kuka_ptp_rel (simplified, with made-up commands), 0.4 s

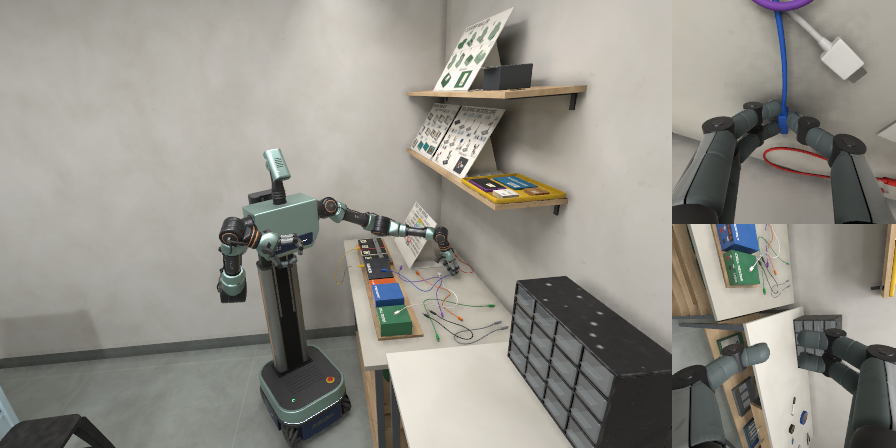R joints 62 21 96 81 -110 -12, 567 -166 1293, 29 80 -53, 34 43 84, 24, tips 0 -21 129, 12 20 131, -12 20 131. L joints 24 57 45 44 -71 -46, 442 772 839, 15 25 -96, -98 19 -10, 3, tips 0 10 145, 12 -10 146, -12 -10 147. Torso joints 701. Base. Camera 1542 -608 1800, -80 49 -35, 54 84 -8

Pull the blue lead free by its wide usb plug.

R: PTP_REL {A1 -0.02, A2 0.09, A3 0.00, A4 0.09, A5 0.04, A6 -0.01}
R: GRIP(24.0)
L: PTP_REL {A1 -0.56, A2 0.50, A3 1.00, A4 0.51, A5 -0.50, A6 0.51}
L: GRIP(0.0)
